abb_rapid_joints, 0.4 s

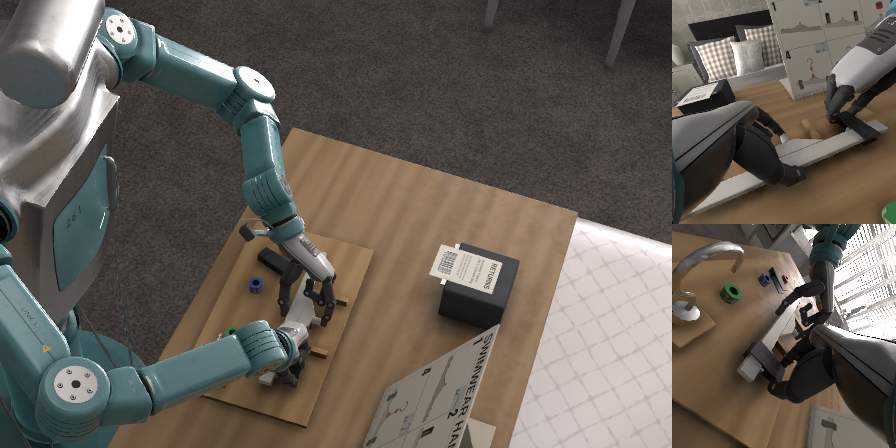R joints 89 38 -91 88 100 -44 -52, 567 -99 33, 24 2 -97, 2 100 3, 12, tips 15 28 124, 16 64 125, 7 45 63. L joints 59 31 -65 109 27 -59 82, 543 17 33, 4 -52 -85, -100 0 -5, 36, tips 15 -13 125, 15 -82 125, 6 -45 63. Torso joints 231. Base. Camera 848 -1117 1584, -15 65 -74, 95 29 6
T_ROB_R: MoveAbsJ [88.9,38.0,-91.5,88.2,99.7,-43.6,-51.6], vmax, fine, tool0;
T_ROB_R: g_MoveTo 11.9;
T_ROB_R: Set_thumb [14.9,27.6,124.1];
T_ROB_R: Set_index [15.5,64.0,125.5];
T_ROB_R: Set_middle [6.5,45.1,63.0];
T_ROB_L: MoveAbsJ [58.8,31.4,-65.3,108.6,27.4,-59.3,81.9], vmax, fine, tool0;
T_ROB_L: g_MoveTo 35.5;
T_ROB_L: Set_thumb [14.9,-12.8,124.5];
T_ROB_L: Set_index [14.9,-81.6,125.2];
T_ROB_L: Set_middle [6.2,-45.0,62.6];
Set_torso [230.9];
Set_base [0.0,0.0,0.0];

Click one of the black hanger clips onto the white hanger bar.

T_ROB_R: MoveAbsJ [89.3,40.2,-93.0,93.8,96.6,-42.3,-47.6], vmax, fine, tool0;
T_ROB_R: g_MoveTo 0.0;
T_ROB_R: Set_thumb [16.1,35.8,122.2];
T_ROB_R: Set_index [16.2,55.1,122.9];
T_ROB_R: Set_middle [6.5,45.2,63.1];
T_ROB_L: MoveAbsJ [58.7,31.3,-65.3,108.5,27.3,-59.2,81.9], vmax, fine, tool0;
T_ROB_L: g_MoveTo 20.2;
T_ROB_L: Set_thumb [15.4,-32.7,122.1];
T_ROB_L: Set_index [16.5,-63.0,122.5];
